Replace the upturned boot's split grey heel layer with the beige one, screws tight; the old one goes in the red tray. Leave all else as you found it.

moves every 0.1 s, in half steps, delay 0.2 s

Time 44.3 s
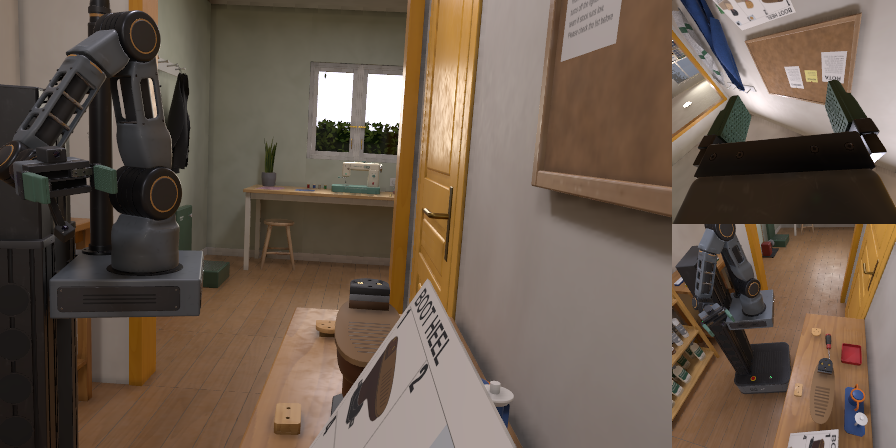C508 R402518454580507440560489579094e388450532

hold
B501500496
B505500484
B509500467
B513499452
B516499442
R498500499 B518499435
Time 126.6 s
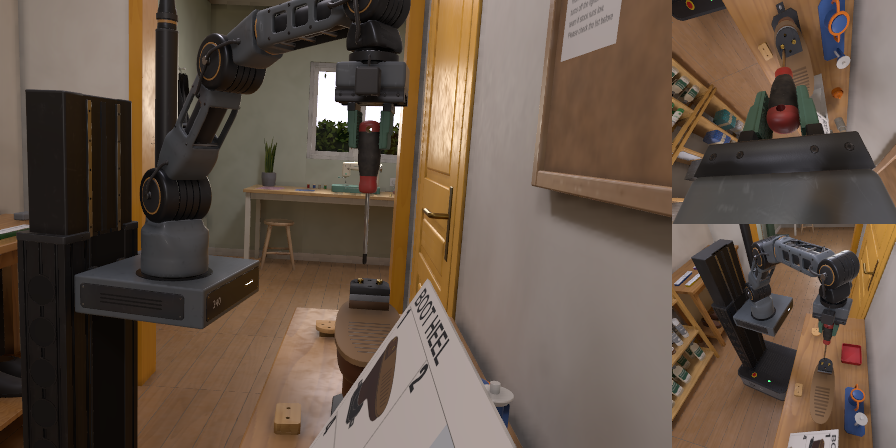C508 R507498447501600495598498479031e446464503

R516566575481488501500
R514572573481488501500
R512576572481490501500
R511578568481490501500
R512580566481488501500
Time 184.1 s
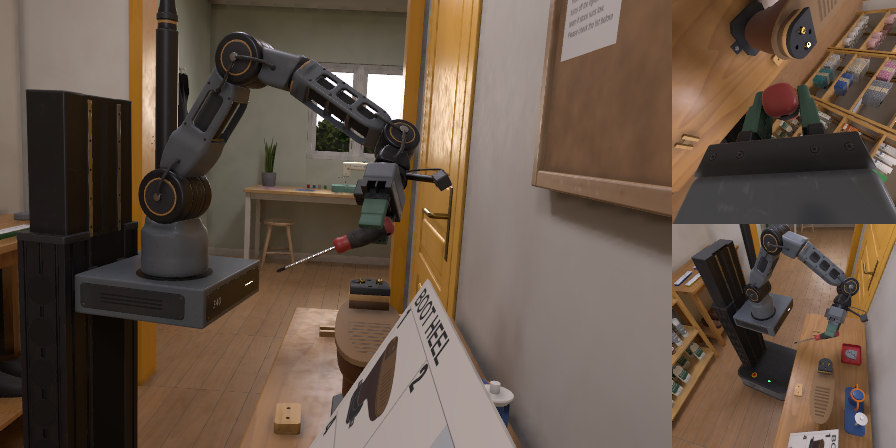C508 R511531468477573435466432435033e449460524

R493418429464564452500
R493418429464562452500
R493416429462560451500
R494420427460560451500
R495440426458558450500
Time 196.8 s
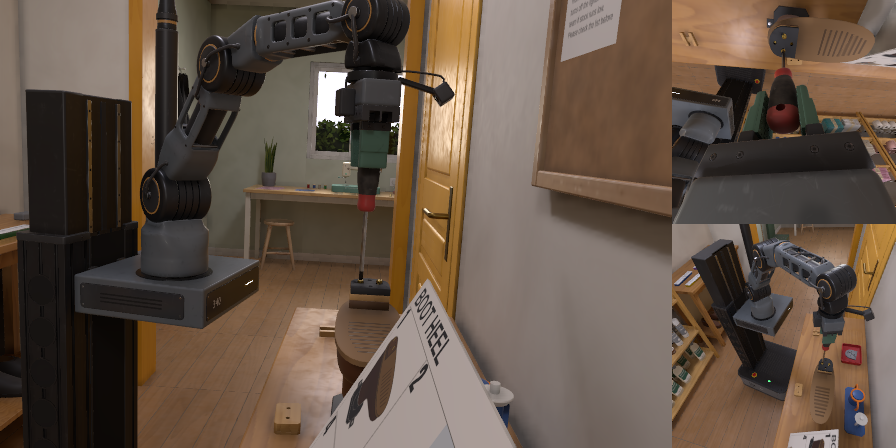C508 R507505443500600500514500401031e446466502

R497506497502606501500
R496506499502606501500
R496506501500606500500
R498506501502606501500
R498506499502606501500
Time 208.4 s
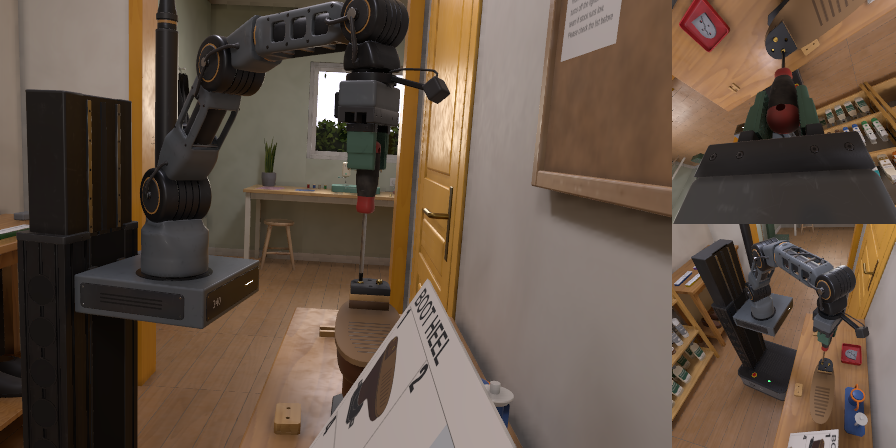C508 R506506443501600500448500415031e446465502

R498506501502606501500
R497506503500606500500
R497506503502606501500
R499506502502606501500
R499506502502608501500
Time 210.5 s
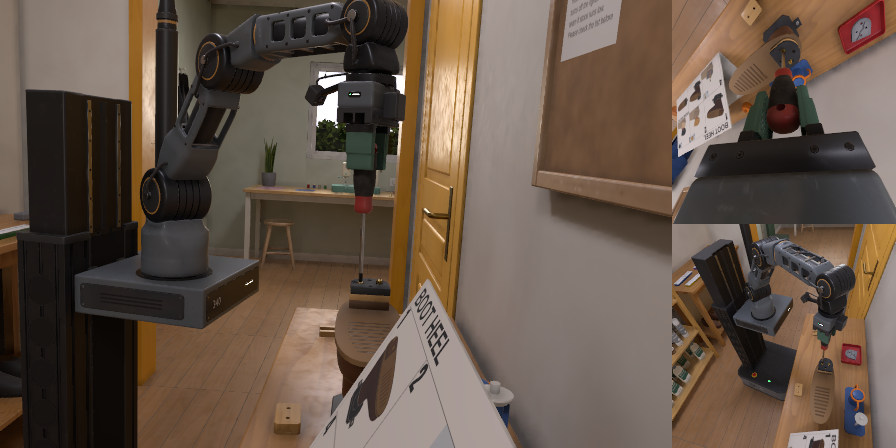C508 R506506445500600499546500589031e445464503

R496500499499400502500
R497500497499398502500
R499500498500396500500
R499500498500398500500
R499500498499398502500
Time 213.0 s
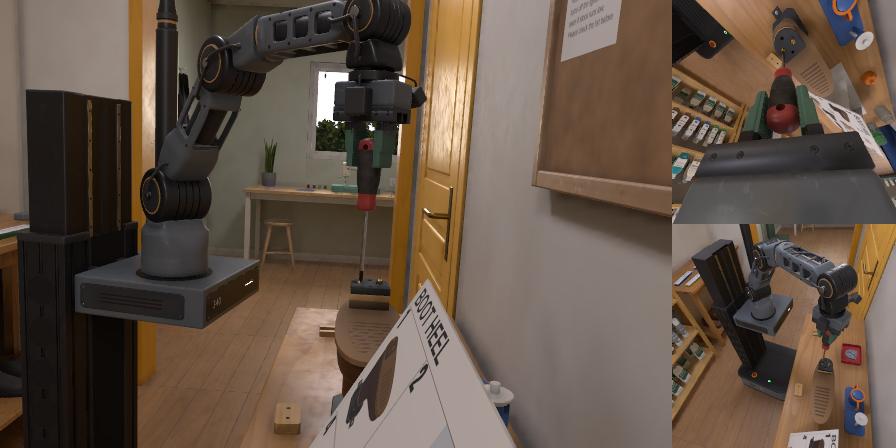C508 R507505444500600500589500454031e446465502

R501506498500584500500
R501506496500602500500
R499506496501604498500
R499506496502606499500
R499506498500604500500
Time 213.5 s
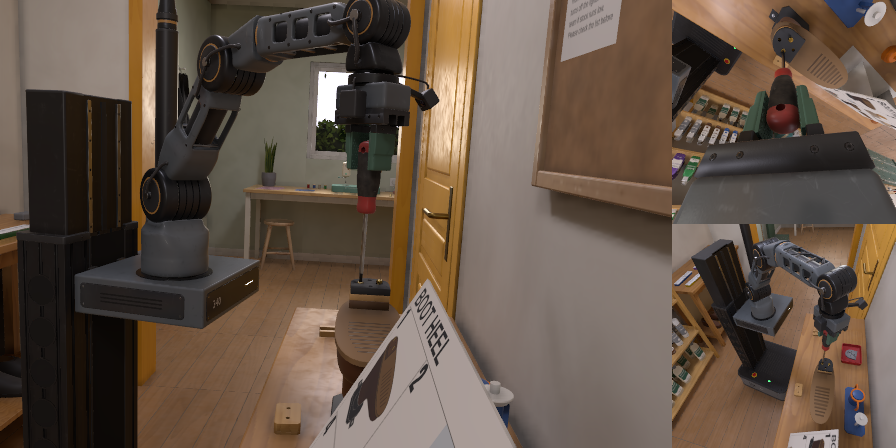C508 R507506444500600499561500421031e446465502

R498506499500606500500
R496506499500606500500
R497506497502608499500
R496506499502606501500
R498506501502606501500
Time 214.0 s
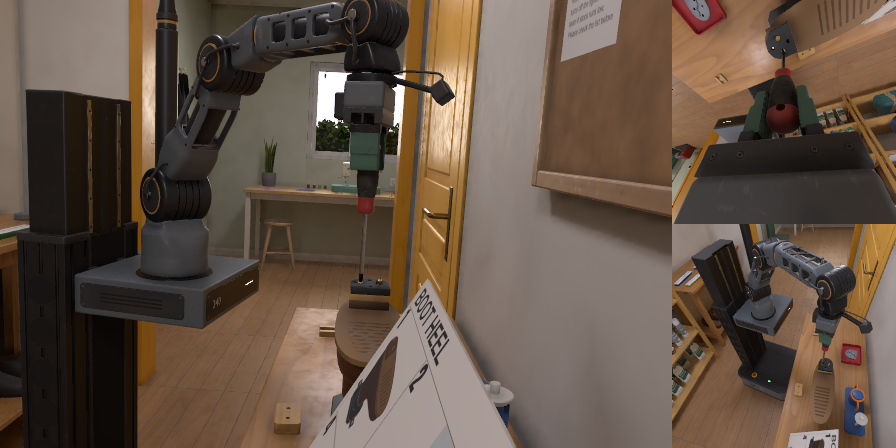C508 R507506444500600499465500406031e446465502

R498506501502606501500
R498506501502606501500
R498506501502606501500
R498506501502606501500
R499506504502606501500
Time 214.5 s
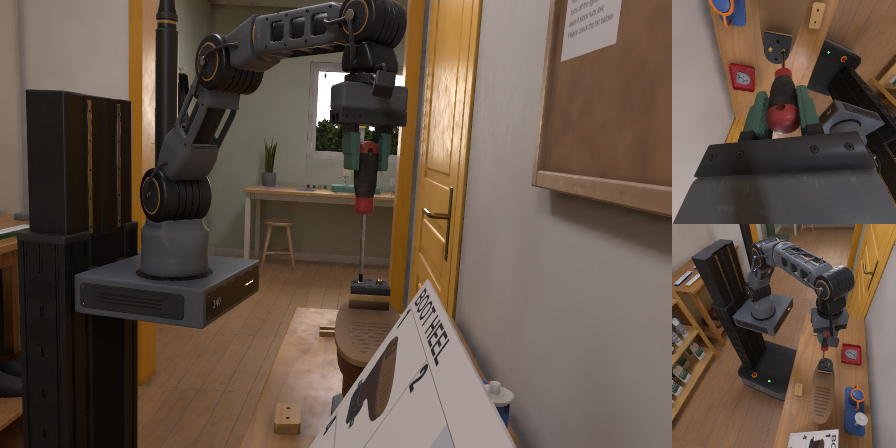C508 R506506444501600500402501478031e445465502

R499506504502606501500
R499506502502606501500
R501506502502606501500
R501506502502606501500
R501506502502606499500
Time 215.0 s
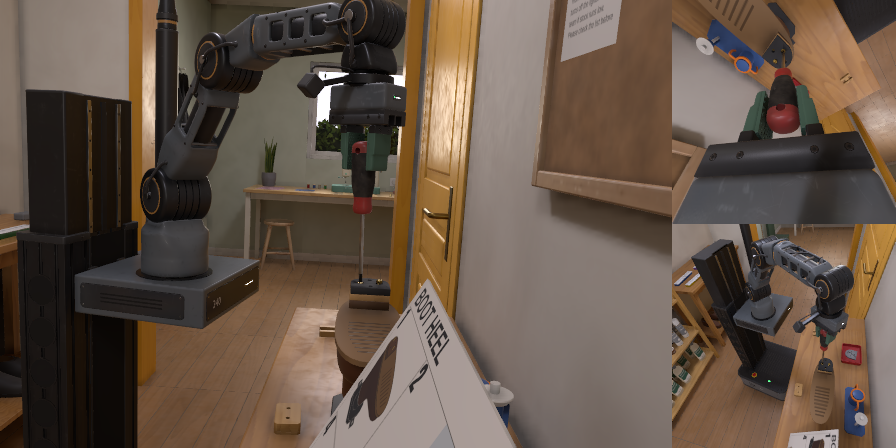C508 R506506444501600499429501570031e445464503

R501506502502606499500
R504506501502606501500
R504506501502600501500
R502506501502560501500
R500506500502522501500
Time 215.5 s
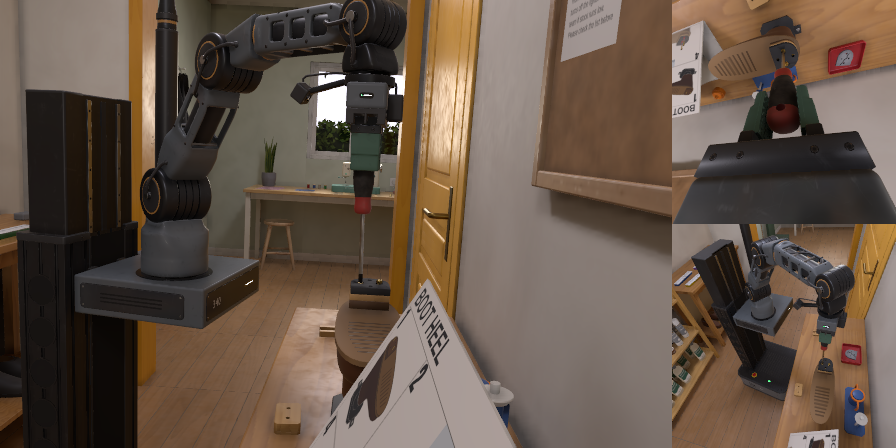C508 R506506445500600499521501598031e445464503

hold
hold
R499498502
R499492502502494501500
R498492501500456500500
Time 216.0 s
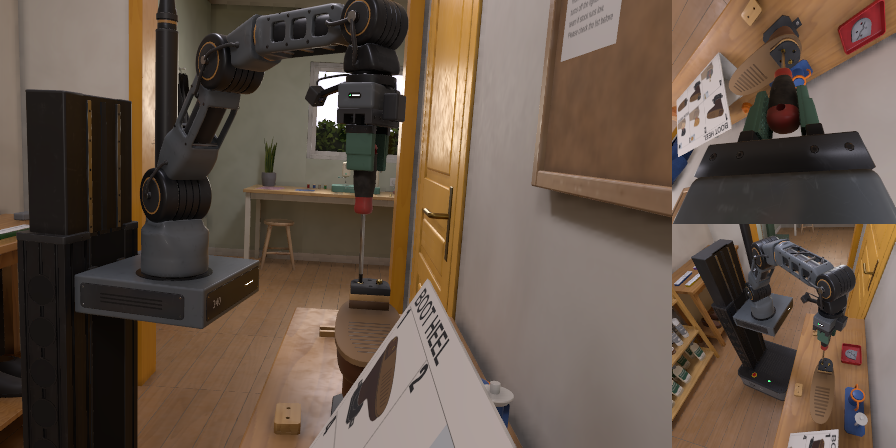C508 R506506445500600499546500589031e445464503

R498496499500416500500
R499500498499400502500
R499500498499396502500
R496500499500396500500
R497498497500396500500
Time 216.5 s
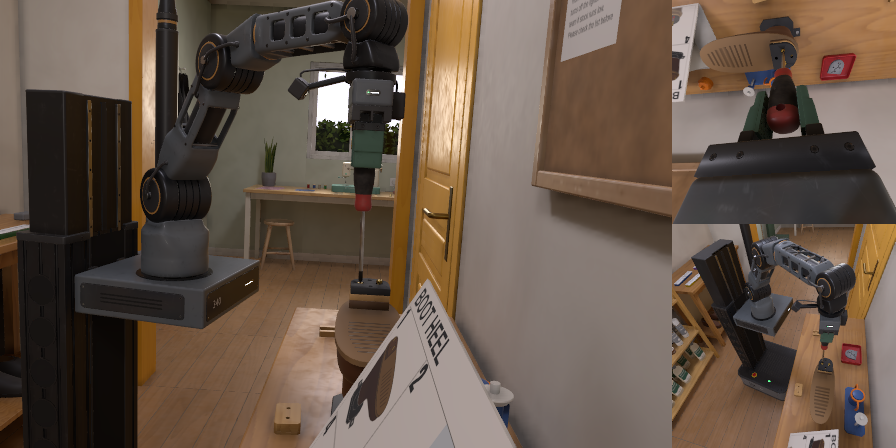C508 R506505445500600500485500599031e445464503

R499498498499396502500
R501500498499396502500
R501500498500398500500
R499500498500396500500
R501500498499398502500
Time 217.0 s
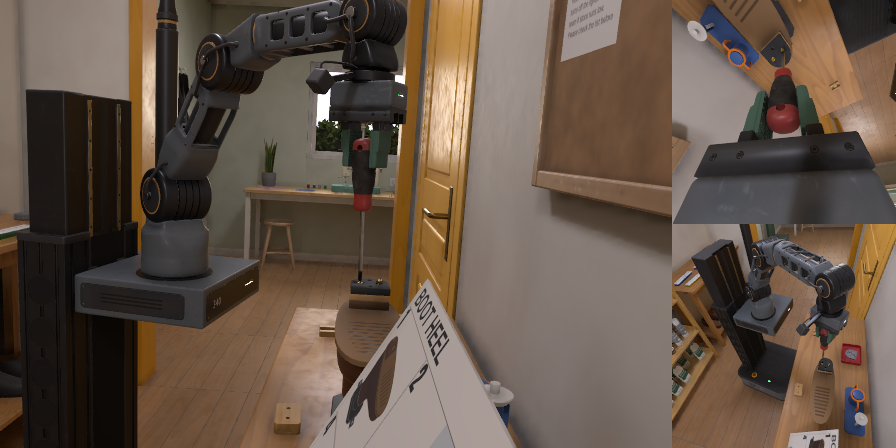C508 R506505444500600500409500540031e445464503

R502500499499396502500
R502500499499398502500
R501498498500396500500
R502498499500396500500
R502500499500398500500
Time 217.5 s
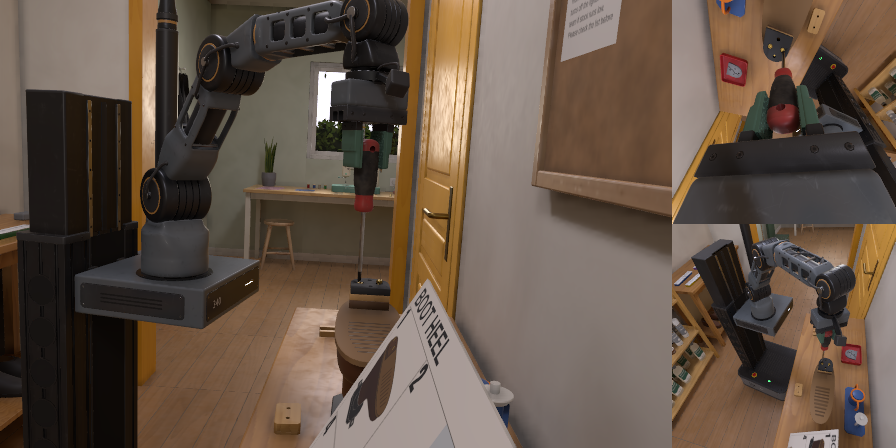C508 R506505444500600500416500445031e446465502

R504500499499398502500
R504500501498398501500
R503500503500396500500
R501498502500396500500
R500500500500398500500
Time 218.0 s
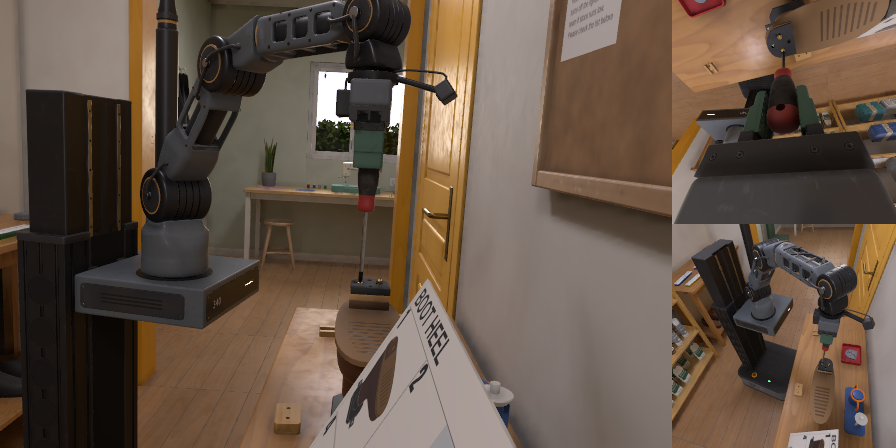C508 R507505443500600500501500400031e446466502

R501500502499396502500
R501500502499396502500
R501500502500402500500
R499506502500440500500
R500510500498488499500
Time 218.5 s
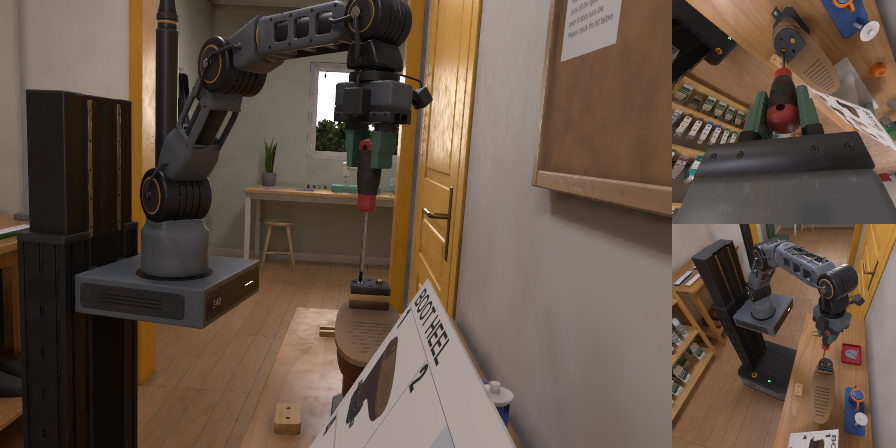C508 R507505444500600500584500446031e446466502

R500508500500542500500
R499506498501586498500
R499506496501604498500
R499506496502606501500
R499506498502608501500
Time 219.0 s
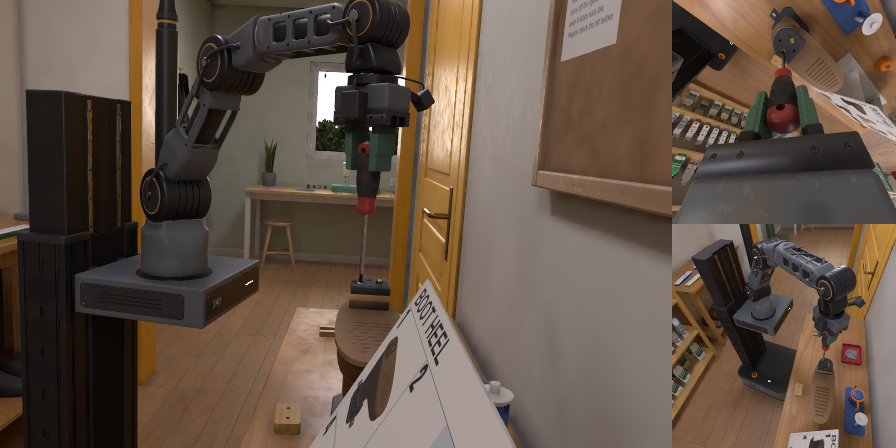C508 R507506444501600500567499426031e446465502

R499506498500608500500
R498506499500606500500
R497506497502608501500
R496506499502610501500
R496506499500610500500
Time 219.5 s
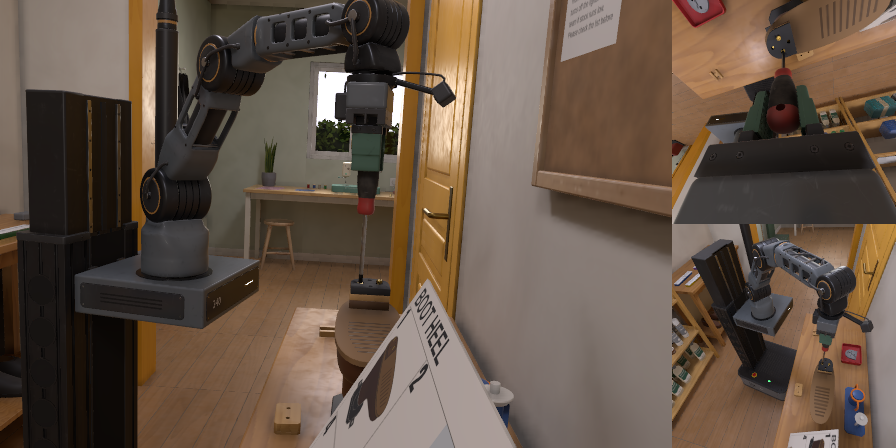C508 R507506443500600500472500404031e446465502

R498506501500608500500
R498506501502606501500
R498506501502608501500
R498506501502602501500
R498506501502564501500
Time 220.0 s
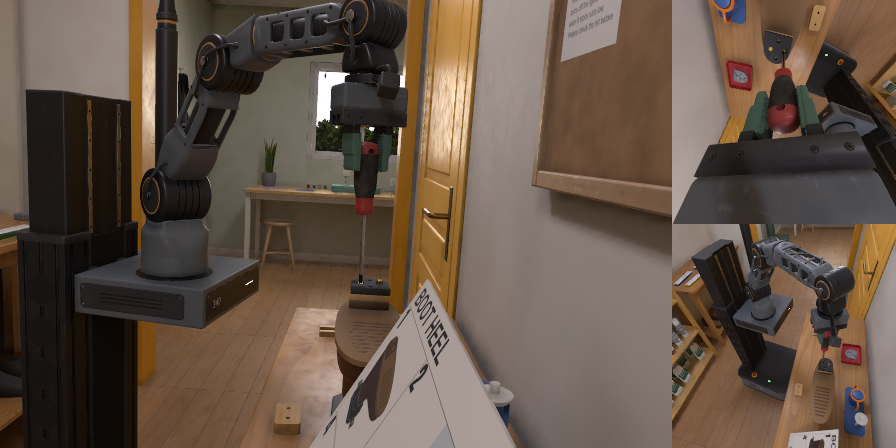C508 R506506444501600499404500474031e445465502

R498506499502528501500
hold
hold
R499504502502546501500
R499504502502582501500
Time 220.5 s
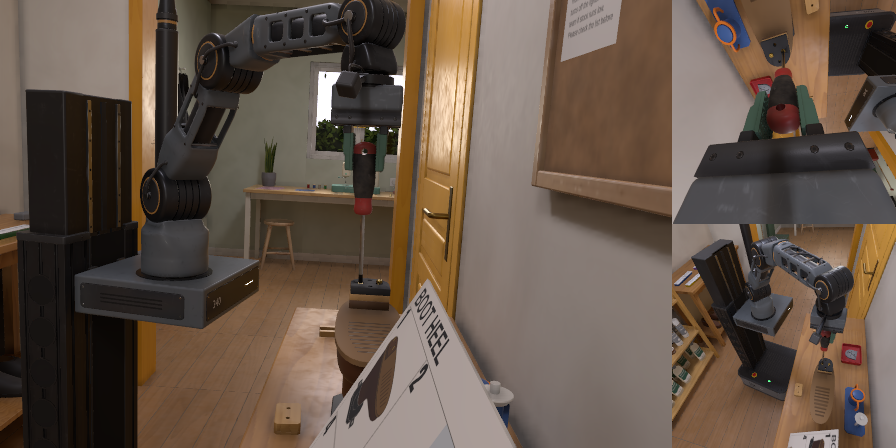C508 R506506444501600499400501510031e445464503

R499506502502562501500
hold
hold
hold
R500490500
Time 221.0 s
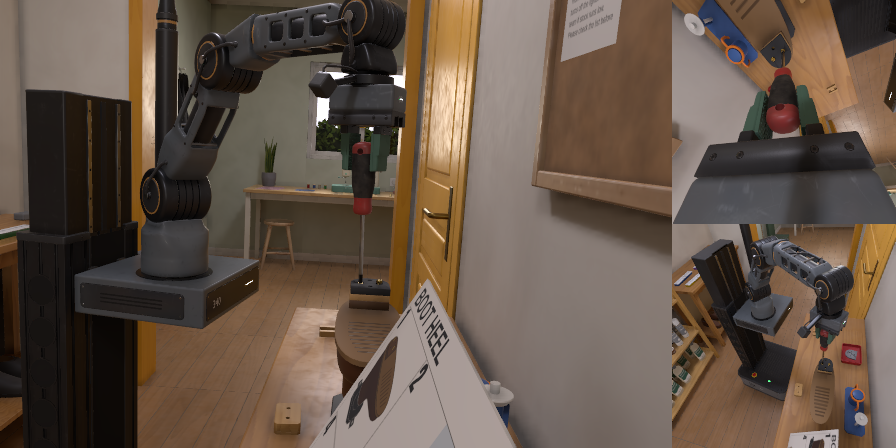C508 R506506444501600499410501544031e445464503

R500476500502502501500
R502472501500468500500
R502472501498428499500
R507496498499408502500
R510506495499408502500
R507502498500408500500
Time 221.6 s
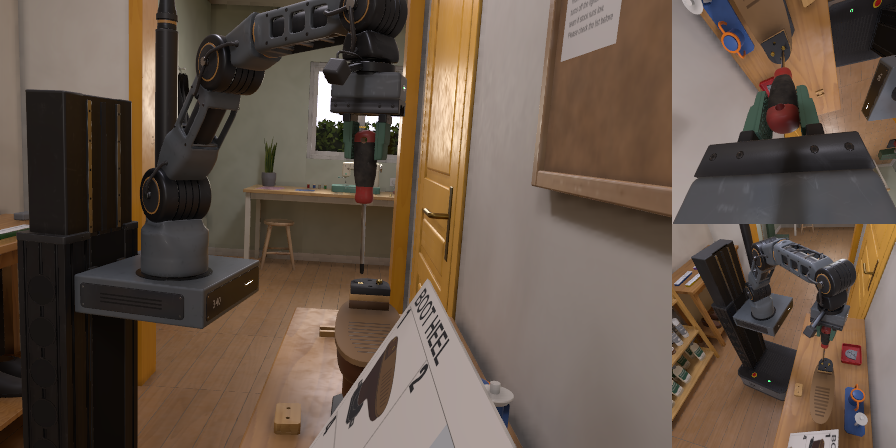C508 R506502444500600500402500519031e446465502

R508498500500404500500
R511500499499406502500
R509502498499406502500
R508500500500406500500
R508500500500406500500
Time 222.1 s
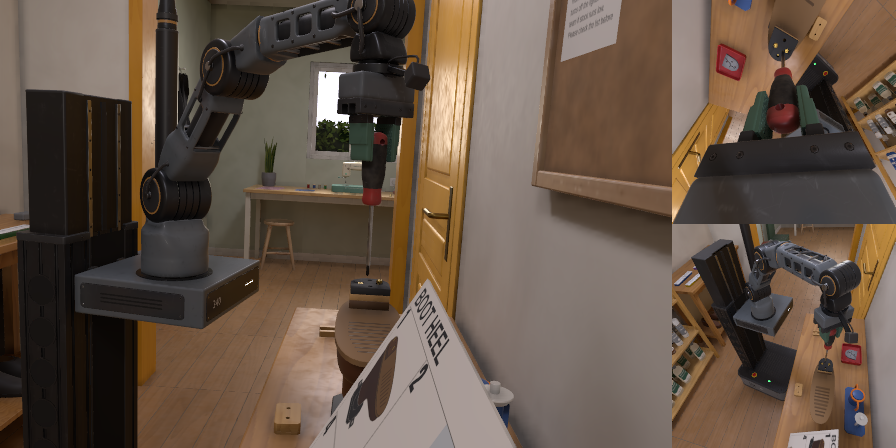C508 R509503443500600500425500434031e448467501

R510500501499404502500
R510498501499404502500
R508500500500406500500
R508500500500406500500
R508500502500406500500
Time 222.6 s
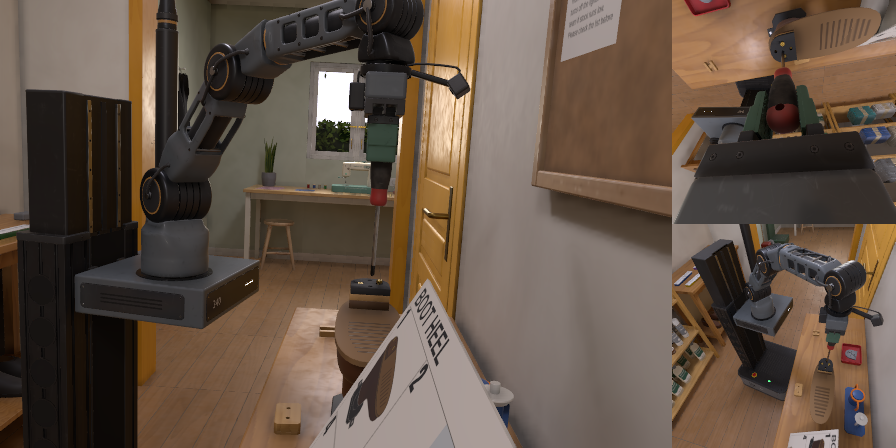C508 R511503443500600500506500400031e450469499

R508500502500406500500
R508498502498408499500
R506498502498412499500
R504500501499446502500
R502500501500482500500
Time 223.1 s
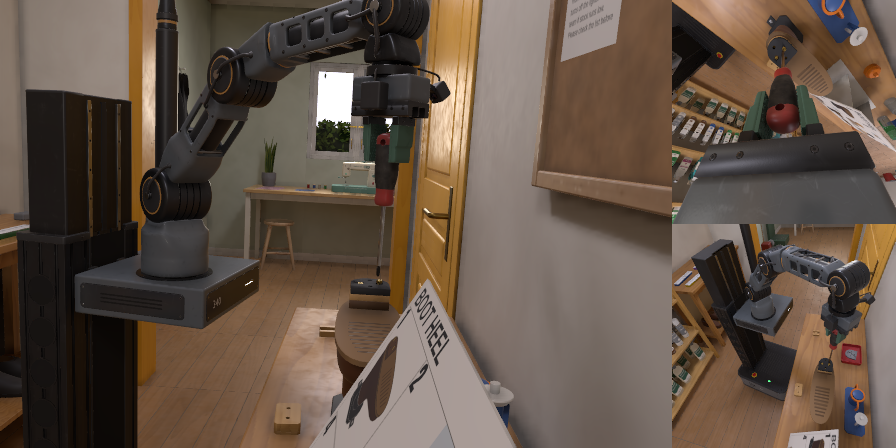C508 R513503444500600500582500443031e452470499

hold
R498498501500500500500
hold
R500504500
R498508499
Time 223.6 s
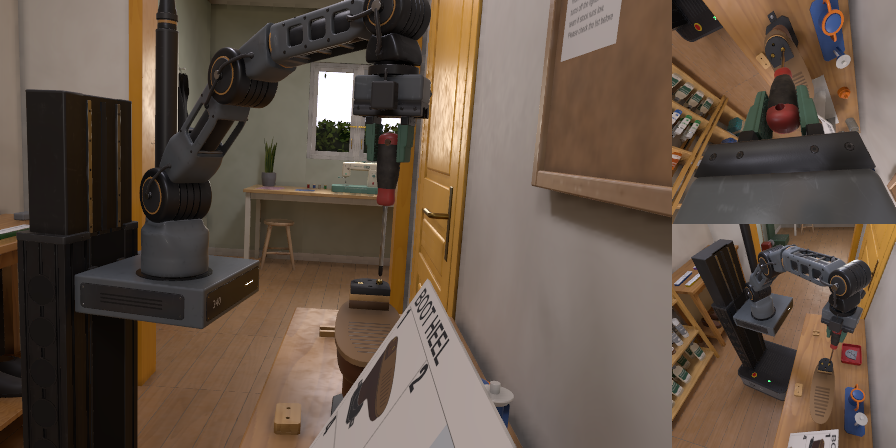C508 R514503444500600500594500465031e452471499

R498510499
R500512500500506500500
R500508500502544501500
R501508498502584501500
R499508498502602501500
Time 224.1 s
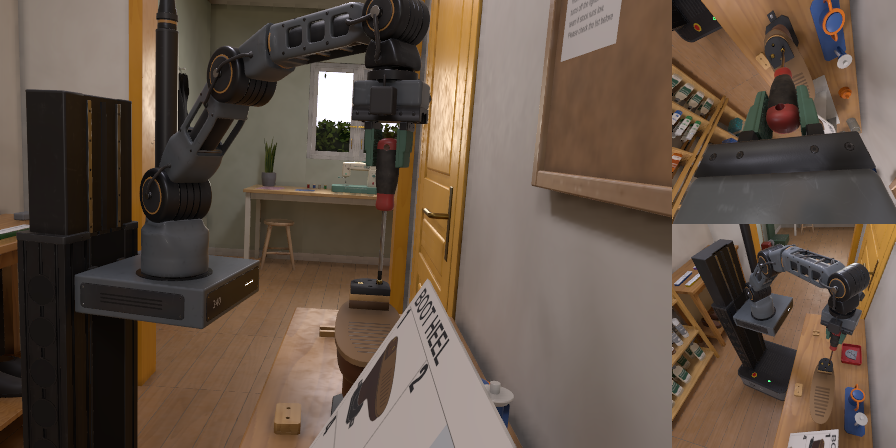C508 R514505444501600499593499463031e451470499

R499508498502604501500
R499508498502606501500
R499508498502606501500
R497508497502604501500
R496508499502606501500
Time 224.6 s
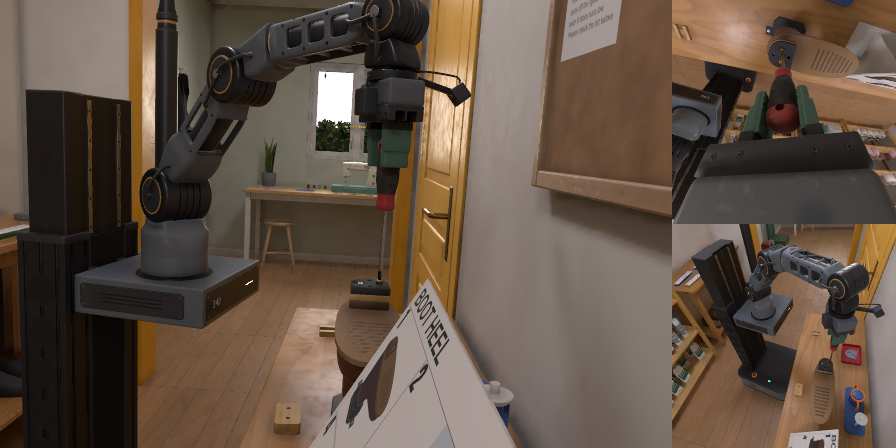C508 R513505443500600499528499404031e451470499

R496508499502604501500
R498508499502604501500
R498508499502606501500
R498508501502606501500
R498508501502606501500
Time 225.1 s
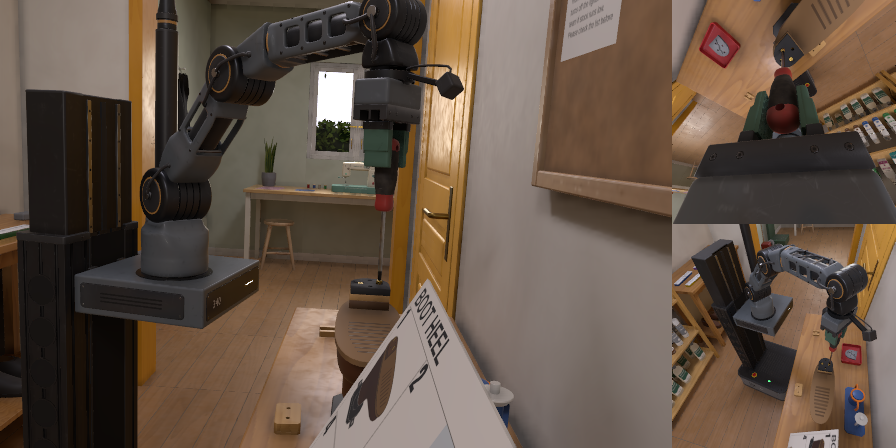C508 R513505443501600500435500424031e451470499

R498508501502606501500
R498508501502604501500
R499508502502606501500
R499506502502606501500
R499506502502604501500
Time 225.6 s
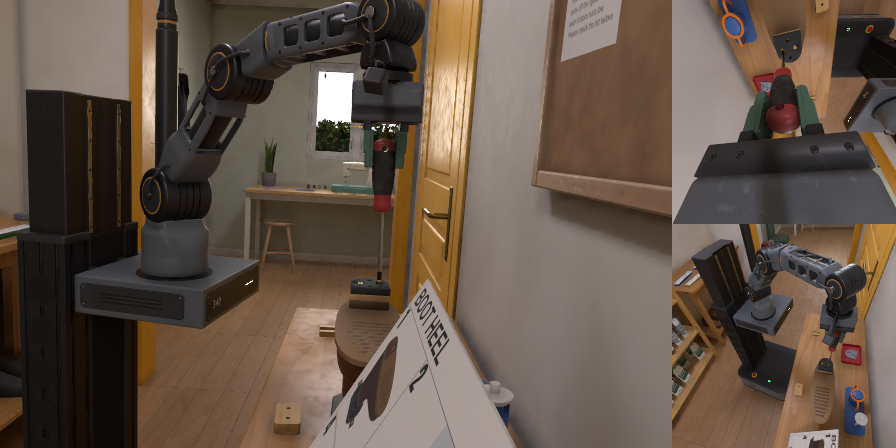C508 R512505444501600500401501514031e450469500

R499506502502604501500
R501506502502604501500
R501506502501604502500
R501506502502604501500
R502506501502604501500
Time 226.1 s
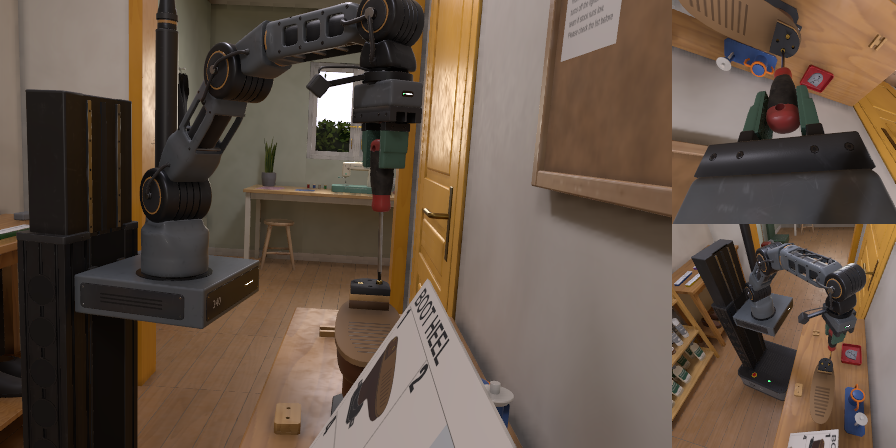C508 R512505444501600500459501591031e450468500

R502506501502596501500
R502506501501560502500
R500506500501520502500
hold
hold
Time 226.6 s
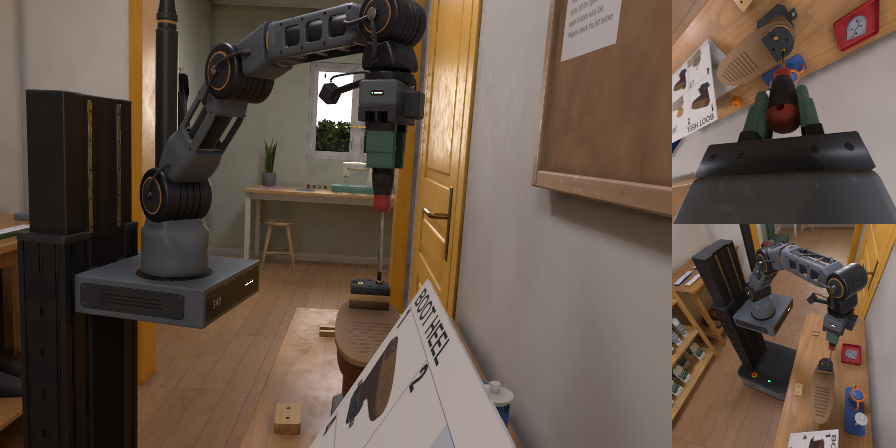C508 R513505445501600499541500591031e450469500

R500498500
R500494500501494502500
R498492501501456502500
R496496501500416500500
R496498499500402500500
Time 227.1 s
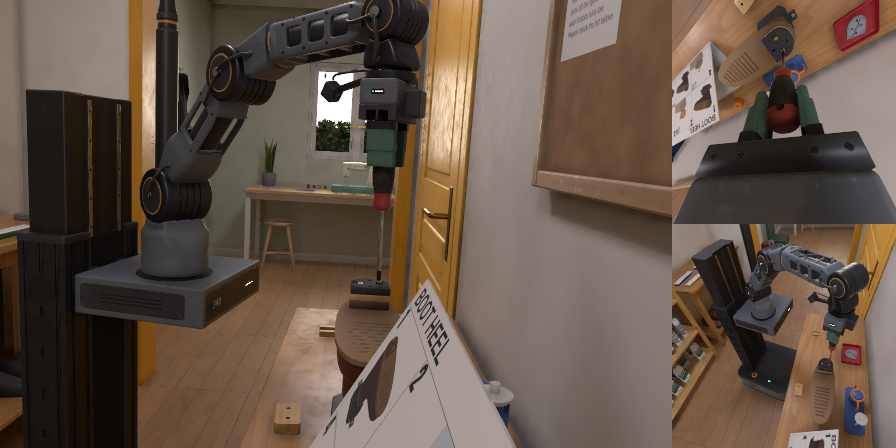C508 R513504445500600500536500593031e451469500

R499498498500398500500
R499500498500396500500
R499500498500396500500
R499500498500396500500
R499500498499398502500
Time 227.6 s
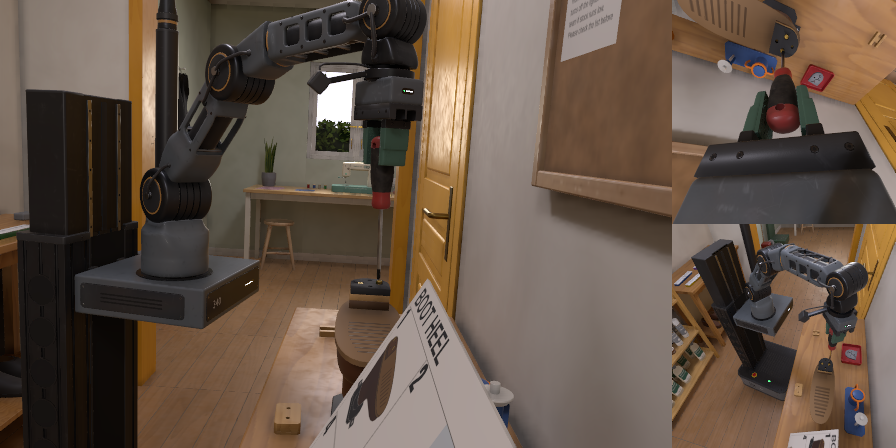C508 R512504444500600500444500583031e450469500

R499500498499398502500
R501500498500396500500
R501500496500396500500
R503498497500396500500
R502498499500396500500
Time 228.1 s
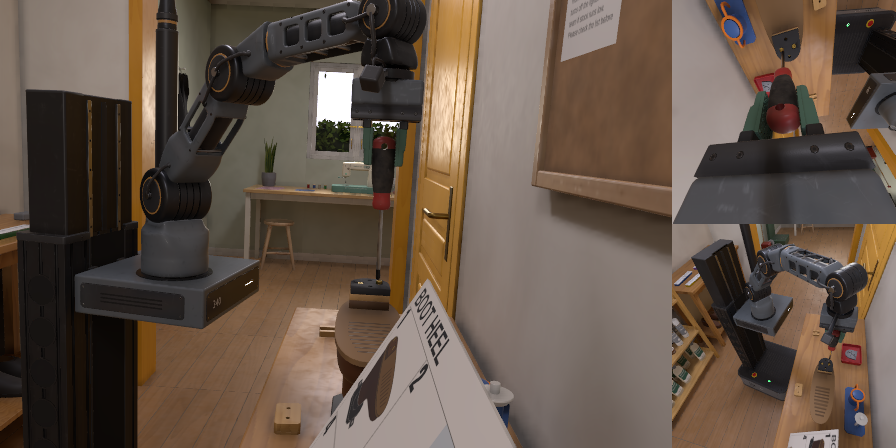C508 R512504443500600500400500498031e451470499

R502500501500396500500
R502500501498398501500
R502500499498396501500
R502498501500396500500
R502500501500396500500
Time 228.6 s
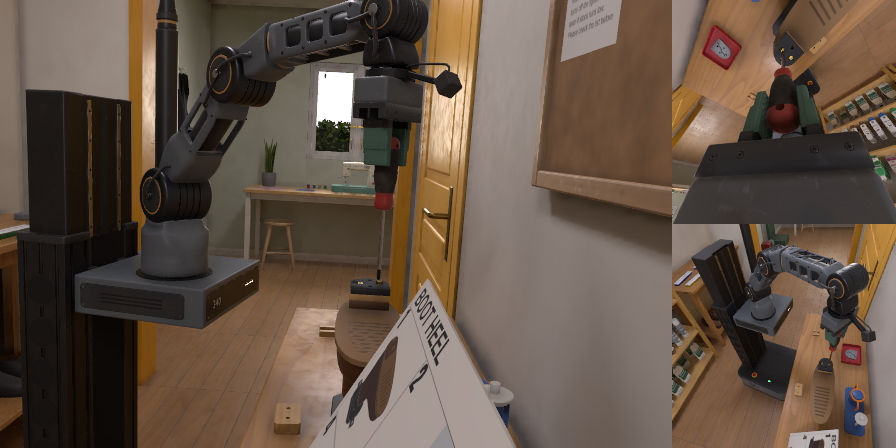C508 R513504443500600500447500415031e451470499

R502500501499396502500
R503500503499396502500
R503500503500396500500
R501498502500398500500
R499498502500398500500
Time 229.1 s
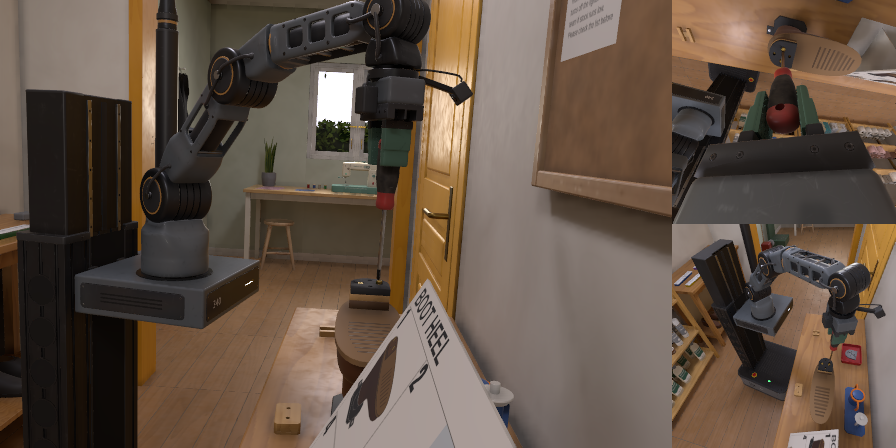C508 R514504443500600500544500410031e452471499

R499502502499404502500
R499506502498442499500
R502510501500488500500
R502510499500540500500
R501510496501584498500
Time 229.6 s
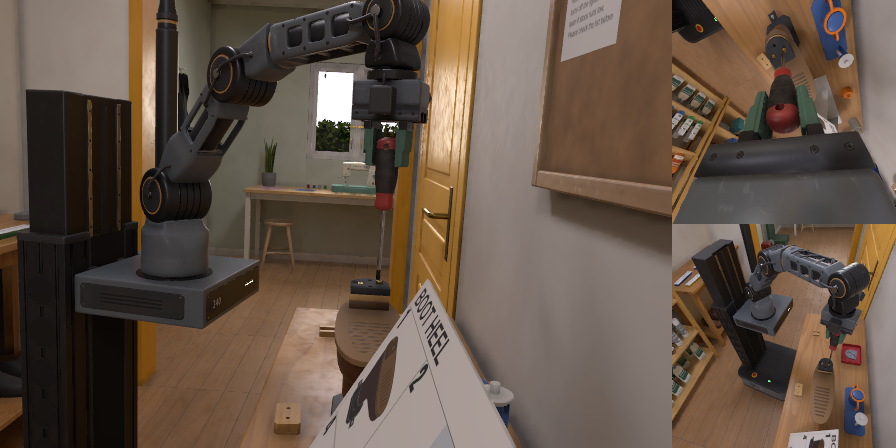C508 R513504444500600500593500464031e451470499

R501510496501604498500
R499508498502606501500
R499508498502606501500
R497508497502606499500
R497508497502604499500
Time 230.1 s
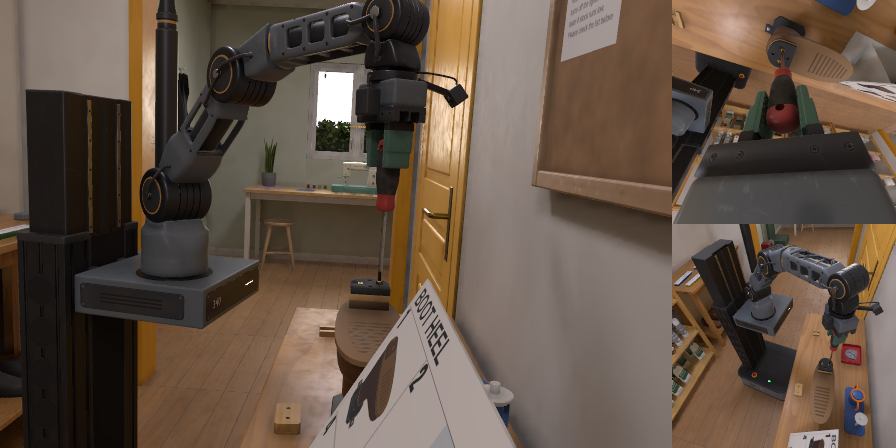C508 R514505443500600499537499407031e451470499

R498508499502606501500
R498508499502608501500
R498508499502606501500
R498508499502604501500
R498508499502606501500
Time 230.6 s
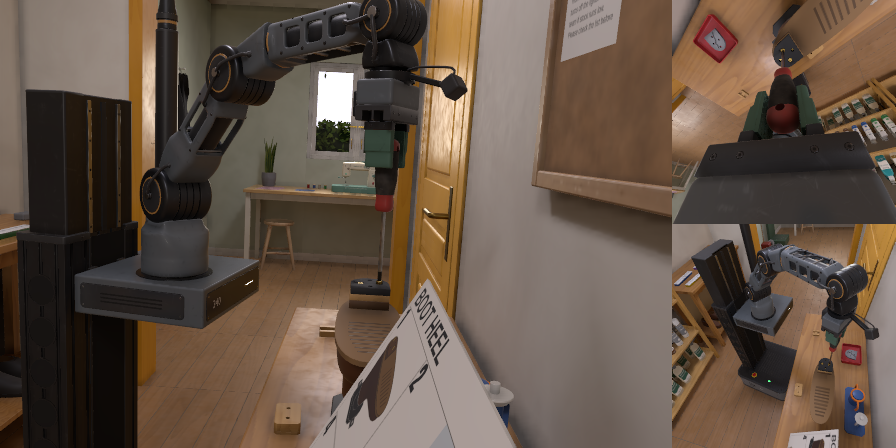C508 R513505443501600499442500418031e451470499

R498508501502606501500
R498506501502606501500
R498506501502606501500
R498506501502606501500
R499506504502606501500
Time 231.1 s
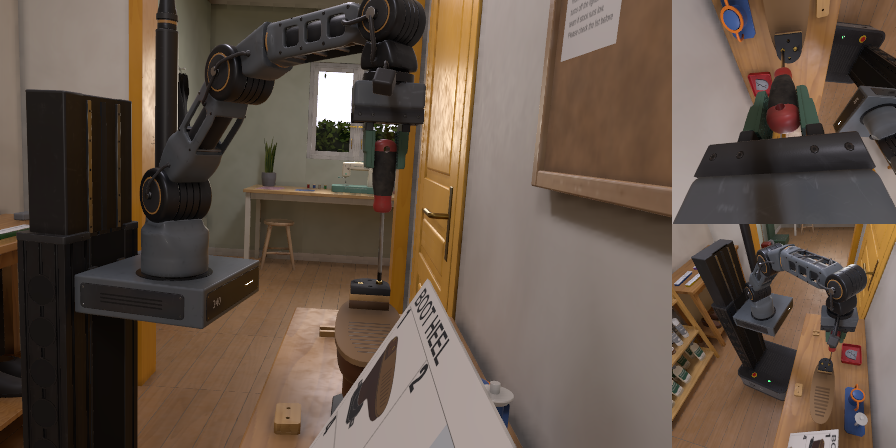C508 R512505444501600500400501504031e450469500

R499506504502608501500
R499506502502604501500
R501506502502606501500
R501506502502606501500
R501506502502604501500
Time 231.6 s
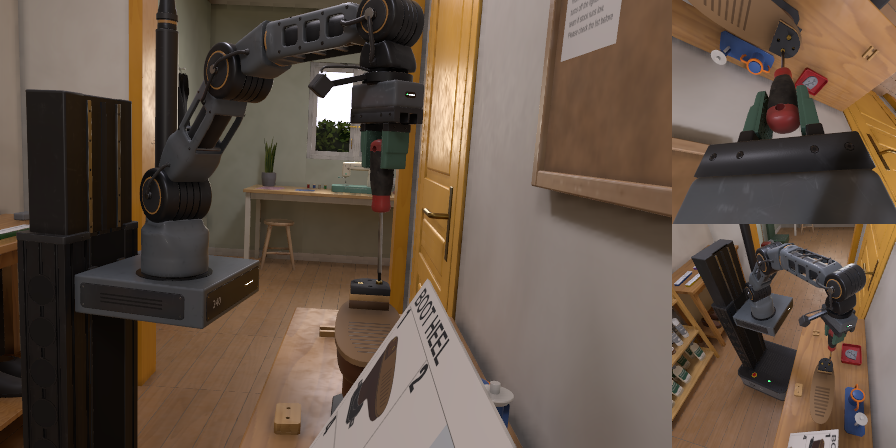C508 R512505444501600500450501587031e450468500

R502506501502606501500
R502506501502598501500
R502506501501562502500
R500506500501522502500
hold
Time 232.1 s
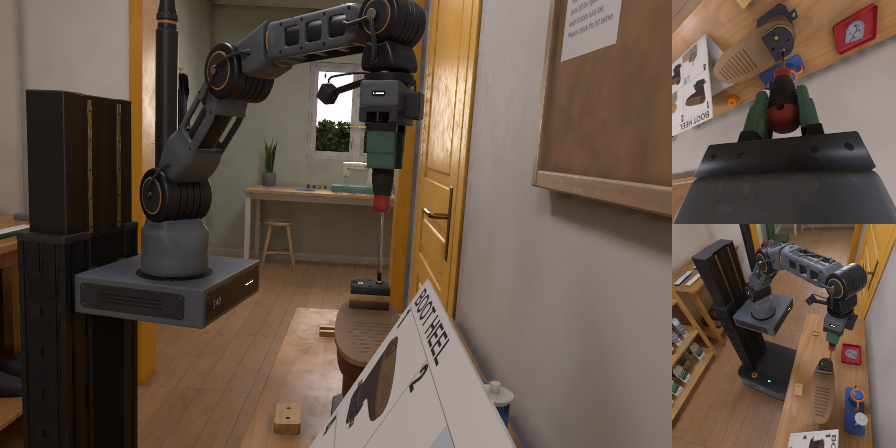C508 R513505445501600499539500592031e450468500

hold
R500500500
R500494500501494502500
R498492501501456502500
R496494501500416500500
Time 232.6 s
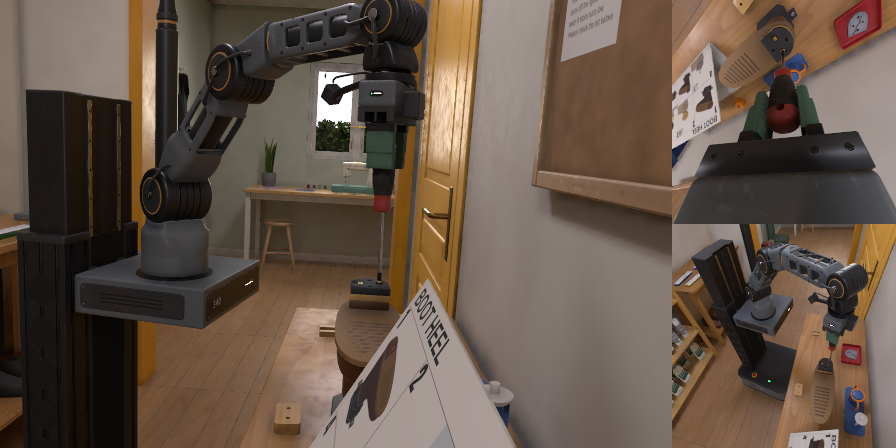C508 R513505444500600500542500591031e450469500

R496500499500400500500
R497500497499398502500
R499500498499398502500
R499500498500396500500
R499500498500396500500
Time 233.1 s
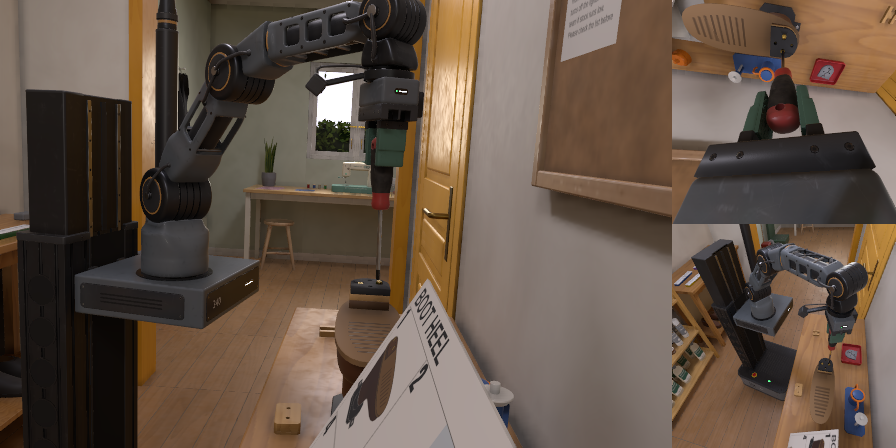C508 R512504444500600500462500593031e450469500

R499498498500396500500
R501498498499396502500
R501500498499396502500
R501500498500396500500
R501500496500396500500
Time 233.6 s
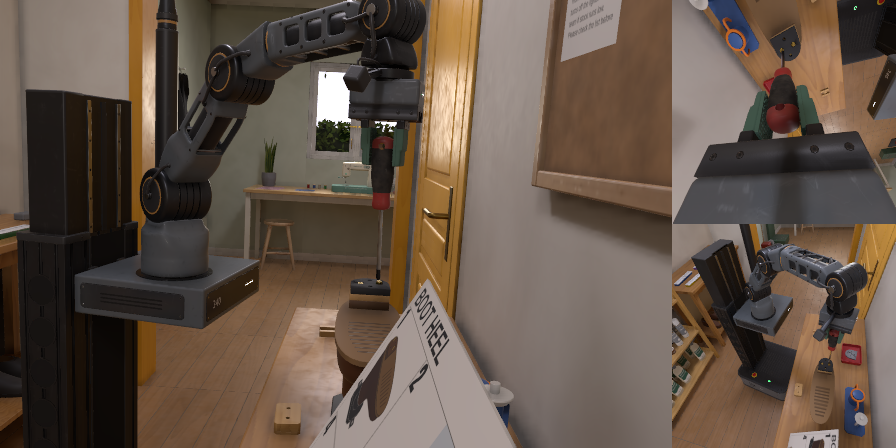C508 R512504444500600500402500518031e450469500

R503500497500398500500
R502500499499398502500
R502498501499396502500
R502498501500396500500
R504500501500398500500
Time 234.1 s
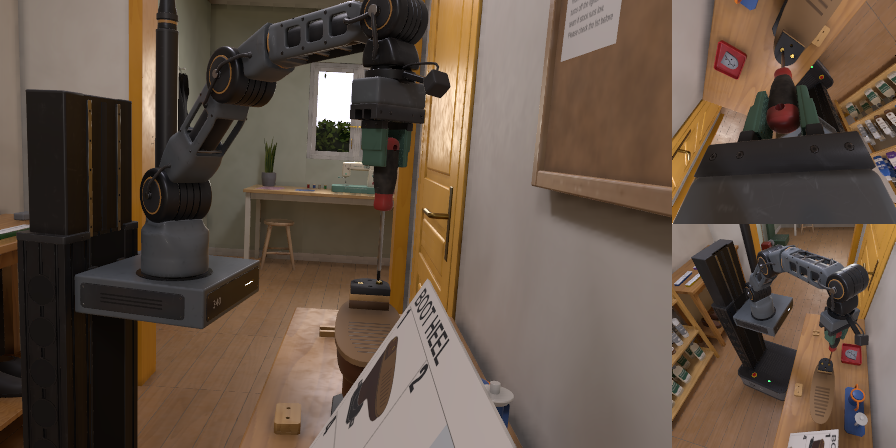C508 R513504443500600500432500427031e451470499

R502500501500396500500
R502500501500396500500
R502500501498398499500
R501500502498396501500
R501498504499396502500
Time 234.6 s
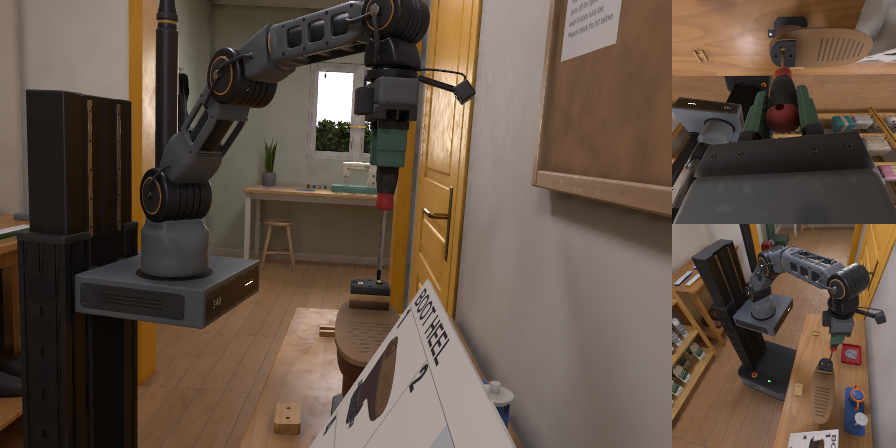C508 R513504443500600500524500403031e452471499

R501498502500396500500
R501500502500404500500
R499506502500442500500
R500512500500486500500
R501512498500540500500
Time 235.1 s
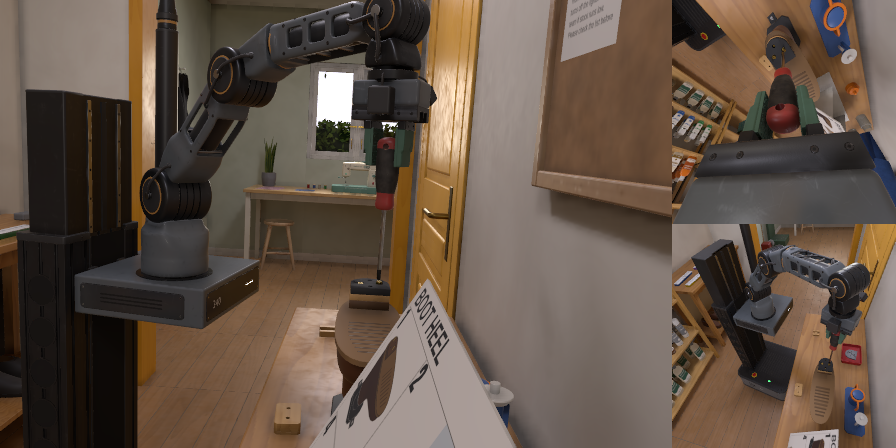C508 R514504444500600500592500461031e452470499

R501512496500586500500
R501512496502604501500
R499512496502606501500
R499512496502606501500
R499512496502606501500
